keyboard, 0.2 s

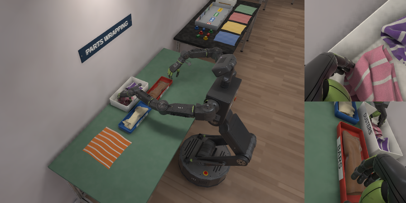R 182 1295 1524, -1 100 0, -88 -1 -47, 42, tips 15 18 124, 21 75 125, 4 75 125, -13 76 122, -28 78 109. L -252 1383 1328, -10 99 6, 84 11 -52, 94, tips 18 6 123, 21 -103 125, 4 -103 126, -12 -104 122, -28 -102 103. Base. Camera 1407, -1 73 69, 100 1 0

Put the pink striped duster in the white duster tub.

L> a1 w1 x1
